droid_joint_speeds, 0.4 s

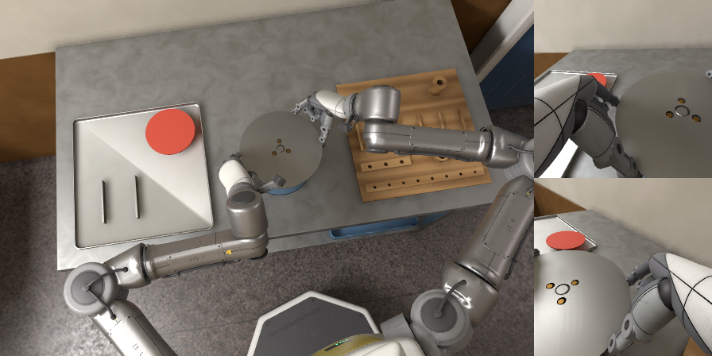R joints 67 82 -61 123 80 -46 62, 627 -236 111, -7 43 -90, 99 15 -1, 65, tips 9 -6 134, 19 104 136, 6 47 80, -11 44 71. L joints 82 38 -70 127 46 -92 128, 585 -54 113, 11 -40 -91, -96 -28 1, 65, tips 10 4 134, 18 -108 136, 7 -47 80, -10 -43 71. Torso joints 543. Base. Camera 261 50 1138, 27 -12 -95, -45 -89 -2

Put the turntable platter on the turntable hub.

[0.00, 0.00, 0.00, 0.00, 0.00, 0.00, 0.00, 0.36, -0.001, -0.009, -0.004, -0.003, 0.000, 0.000, 0.000, 0.000, 0.000, 0.000, 0.000, 0.000, 0.00, 0.00, 0.00, 0.00, 0.00, 0.00, 0.00, 0.34, -0.001, 0.011, -0.004, -0.004, -0.006, -0.003, 0.000, 0.000, 0.000, 0.000, 0.000, 0.000, 0.000, 0.000, 0.000, 0.000]
